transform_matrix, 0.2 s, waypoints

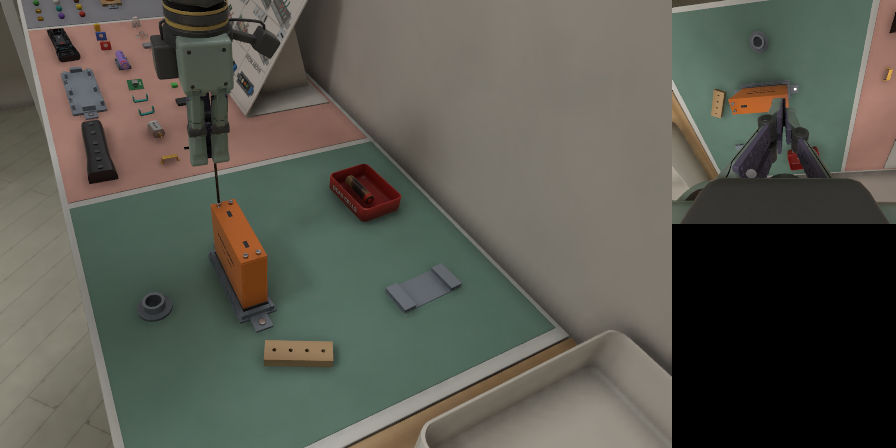R 635 57 195, -1 -1 -100, 10 99 -1, 2. Base. Camera 499 -463 551, 40 63 -66, 88 -47 9
matrix: -0.995 0.102 -0.008 0.635 0.102 0.995 -0.007 0.057 0.008 -0.008 -1.000 0.195; gripper: 0.002
base: 0.000 0.000 0.000

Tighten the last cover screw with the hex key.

matrix: -0.500 0.866 -0.008 0.639 0.866 0.500 0.003 0.062 0.007 -0.006 -1.000 0.193; gripper: 0.000
